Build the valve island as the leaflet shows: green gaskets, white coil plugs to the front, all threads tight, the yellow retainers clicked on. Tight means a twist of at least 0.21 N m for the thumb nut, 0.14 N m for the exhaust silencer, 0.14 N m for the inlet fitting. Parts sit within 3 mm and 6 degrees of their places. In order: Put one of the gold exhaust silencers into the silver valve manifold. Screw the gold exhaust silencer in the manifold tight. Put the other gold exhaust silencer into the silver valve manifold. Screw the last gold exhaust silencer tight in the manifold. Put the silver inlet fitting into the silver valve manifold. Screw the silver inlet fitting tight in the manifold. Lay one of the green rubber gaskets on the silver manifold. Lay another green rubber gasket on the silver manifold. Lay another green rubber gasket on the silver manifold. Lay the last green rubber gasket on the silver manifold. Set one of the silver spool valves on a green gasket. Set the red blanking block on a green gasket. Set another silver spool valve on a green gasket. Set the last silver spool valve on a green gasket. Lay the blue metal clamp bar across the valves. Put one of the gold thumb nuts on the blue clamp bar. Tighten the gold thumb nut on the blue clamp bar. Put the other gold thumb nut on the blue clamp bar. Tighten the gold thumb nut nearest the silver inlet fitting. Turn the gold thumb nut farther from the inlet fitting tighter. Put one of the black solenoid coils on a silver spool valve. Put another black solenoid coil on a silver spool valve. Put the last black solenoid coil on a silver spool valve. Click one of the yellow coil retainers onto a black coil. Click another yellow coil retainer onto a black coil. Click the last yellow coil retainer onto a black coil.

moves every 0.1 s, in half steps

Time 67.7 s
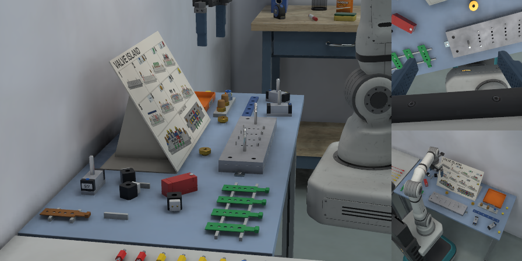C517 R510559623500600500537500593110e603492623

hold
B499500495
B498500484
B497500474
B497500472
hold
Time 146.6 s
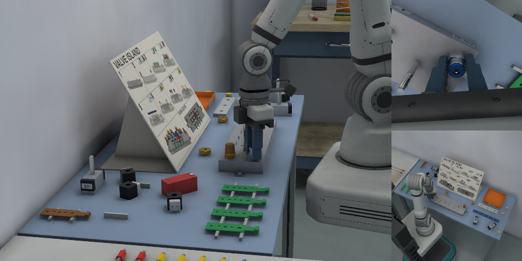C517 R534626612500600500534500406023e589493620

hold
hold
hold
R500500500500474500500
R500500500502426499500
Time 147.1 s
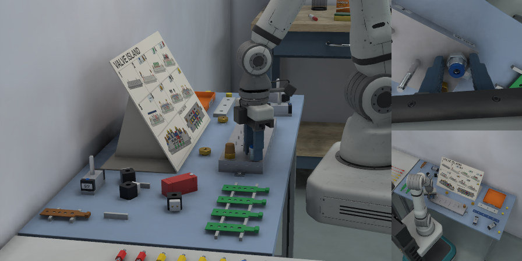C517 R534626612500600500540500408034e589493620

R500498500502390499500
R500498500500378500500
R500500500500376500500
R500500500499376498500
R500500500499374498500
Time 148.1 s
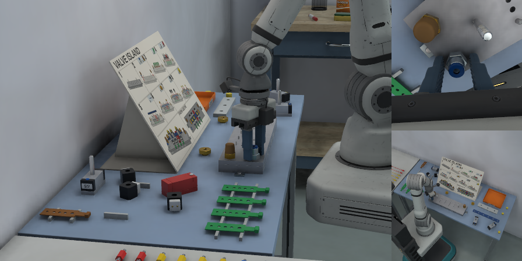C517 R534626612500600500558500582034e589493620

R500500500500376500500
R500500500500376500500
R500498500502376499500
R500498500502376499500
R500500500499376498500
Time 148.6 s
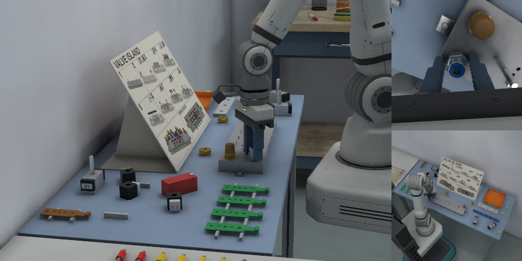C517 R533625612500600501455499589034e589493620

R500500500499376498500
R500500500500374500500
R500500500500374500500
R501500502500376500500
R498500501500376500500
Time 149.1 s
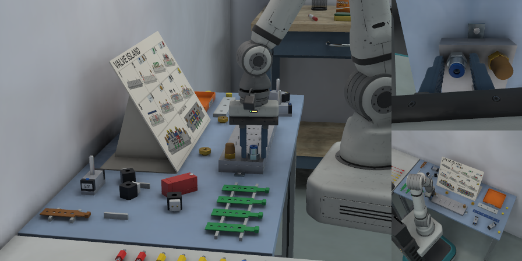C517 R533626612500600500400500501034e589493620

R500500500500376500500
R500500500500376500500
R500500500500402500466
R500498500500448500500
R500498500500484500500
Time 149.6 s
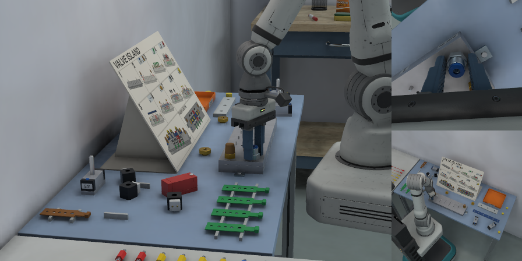C517 R533626612500600500436500423025e589493620

hold
R500500500
hold
R500500500500526500500
R500500500500572500500
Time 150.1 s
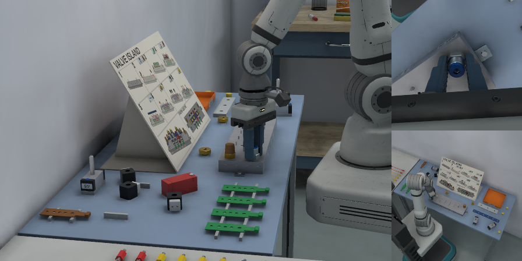C517 R533626612500600500428500431023e589493620

R500500500500610500500
R500500500500624500500
R500500500501624502500
R500500500501624502500
R500500500500624500500
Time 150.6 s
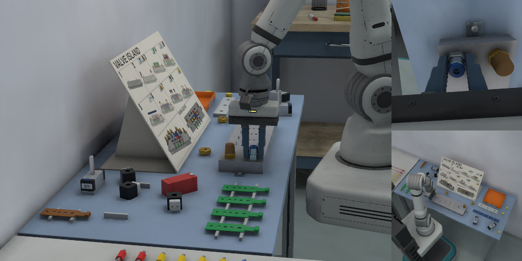C517 R533626612500600500405500530023e589493620

R500500500500624500500
R500500500501624502500
R500500500501626502500
R500500500501626502500
R500500500501624502500
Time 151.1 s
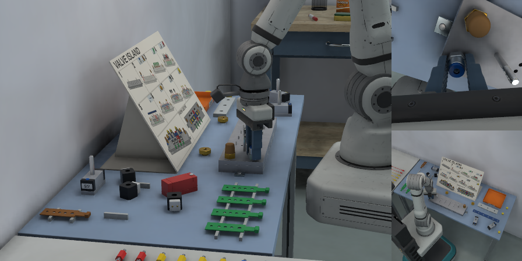C517 R534626612500600500483500599023e589493620

R500500500501624502500
R500500500501624502500
R500500500502626499500
R500500500502626499500
R500500500501624502500
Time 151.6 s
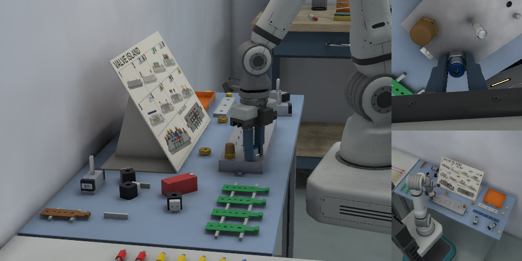C517 R533626612500600500580500561023e589493620

R500500500501624502500
R500500500500624500500
R500500500500624500500
R500500500502624499500
R500500500500626500500
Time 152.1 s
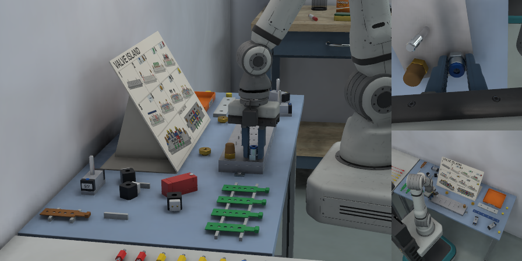C517 R533626612500600500591500458023e589493620

R500500500500626500500
R500500500500626500500
R500500500500598500500
R500500500500552500500
hold
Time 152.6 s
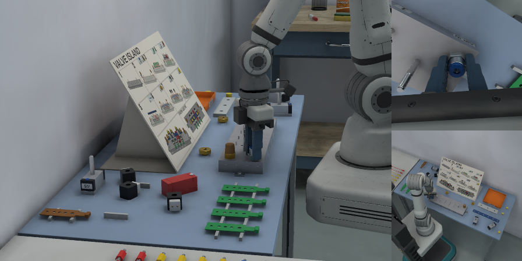C517 R533626612500600500535500406023e589493620

hold
hold
R500500500500500500511
hold
hold
hold
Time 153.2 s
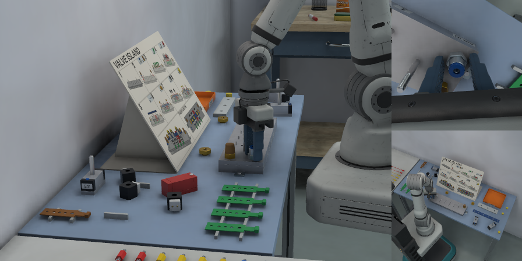C517 R533626612500600500535500406034e589493620

R500500500500476500500
R500500500500436500500
R500500500500402500500
R500500500500390500500
R500500500500388500500
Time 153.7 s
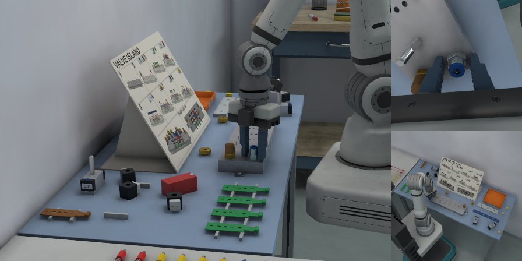C517 R533626612500600500586500448034e589493620

R500500500500388500500
R500500500500388500500
R500500500500388500500
R500500500502388499500
R500500500502388499500
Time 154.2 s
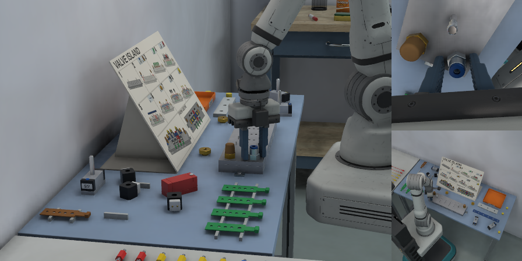C517 R533626612500600501590500543034e589493620

R500500500500388500500
R501498502499388498500
R501498502499388498500
R500500500500388500500
R500500500500388500500
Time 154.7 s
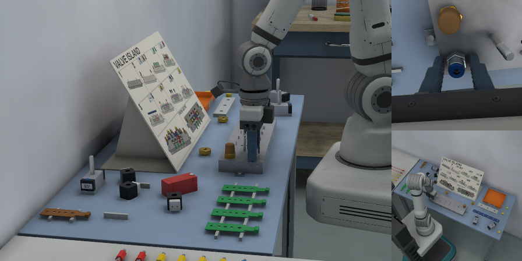C517 R534626612500600500515500599034e589493620

R500500500500388500500
R500500500500412500466
R500500500500454500500
R500500500502486499500
hold
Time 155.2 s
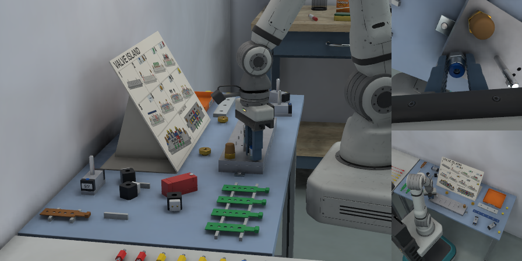C517 R534626612500600500465500594024e589493620

R500500500500500500500
hold
R500500500500524500500
R500500500500564500500
R500500500500594500500
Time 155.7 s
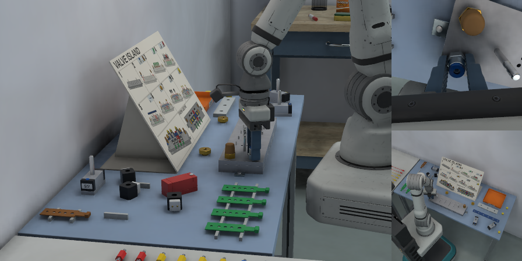C517 R534626612500600500492500600023e589493620

R500500500500606500500
R500500500501608502500
R500500500501608502500
R500500500501608502500
R500500500501608502500
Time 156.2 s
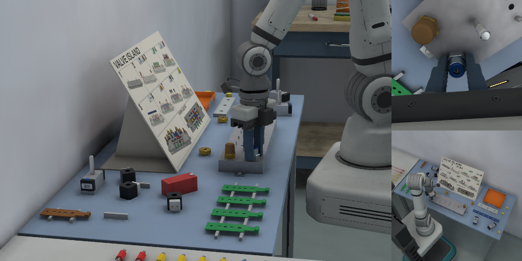C517 R534626612500600500576500565023e589493620

R500500500501608502500
R500500500501608502500
R500500500501608502500
R500500500501608502500
R500500500501600502500
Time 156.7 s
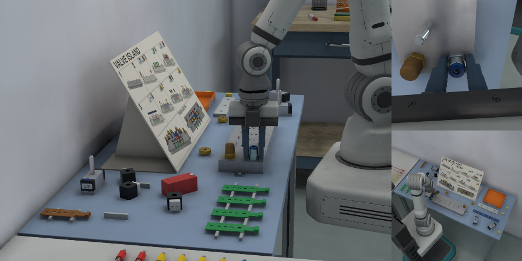C517 R533626612500600500597500476023e589493620

R500500500501584502500
R500500500503564500500
R500500500503546500500
R500500500501532502500
R500500500500526500500
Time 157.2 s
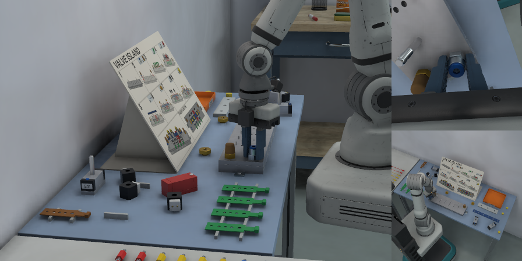C517 R533626611499600500579501438024e589493620

R501500502500524500500
hold
hold
hold
R500500500500506500510
hold
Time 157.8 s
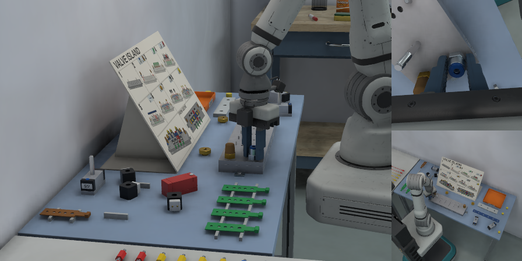C517 R533626612500600500574500433028e589493620

hold
hold
R500482500
R500452500
R496430485500488500505
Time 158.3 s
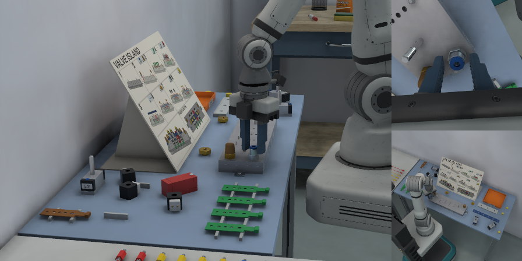C517 R533620611500600500573500432039e593492621

R490428457500466500500
R482444426502444499500
R477468407502428499500
R475488398499420498500
R475498394499418498500
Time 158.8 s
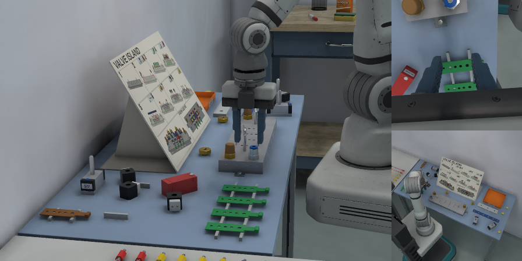C517 R529610591500600501598500481039e596492619

R476500393499418498500
R476502393499418498500
R475504394497418500500
R475506394497418500500
R475510394499418498500
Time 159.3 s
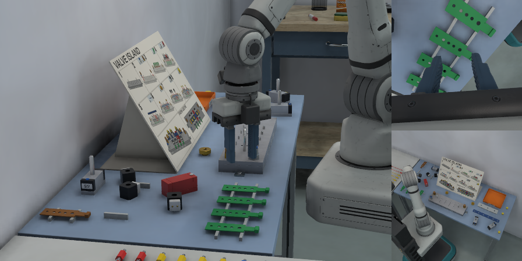C517 R523610564500600501587500550039e584495608

R475514394499418498500
R476522395499418498500
R478528399498420501500
R478540409498428501500
R482550423497440500500
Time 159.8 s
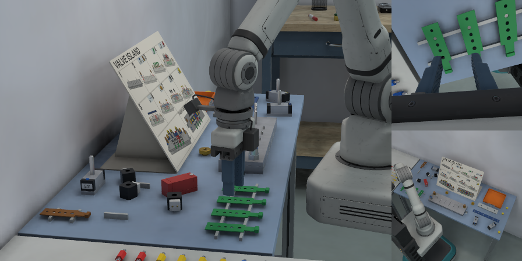C517 R517617539500600501537499593039e572502592

R486556445499458498500
R491554469500476500500
R498542487500488500500
R499520496498496501500
hold
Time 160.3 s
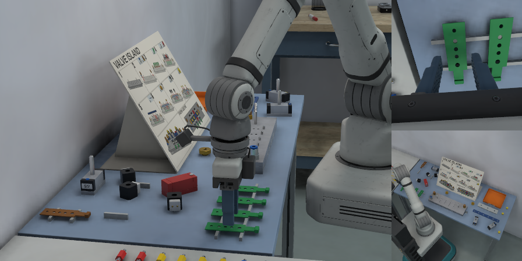C517 R516627533500600501521499598039e566509583

hold
hold
R500510500
R498520501
R498522501
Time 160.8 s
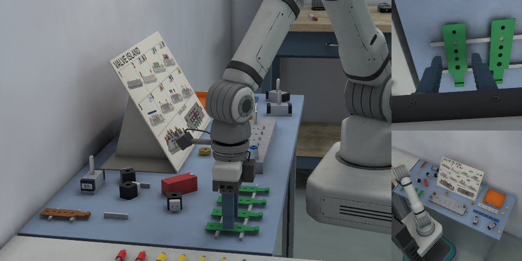C517 R515629533500600500521500598039e565509582

R500516500
R500512500
R500512500
R500510500
R500504500499500498460
